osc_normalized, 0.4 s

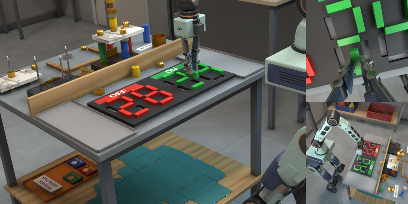R 433 120 82, 0 1 -100, -1 -100 -1, 15. Base. Camera -705 1305 750, 68 -59 -43, -68 -72 -8

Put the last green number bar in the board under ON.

[0.013, -0.132, -0.082, 0.007, 0.001, -0.008, 0.88, 0.000, 0.000, 0.000]
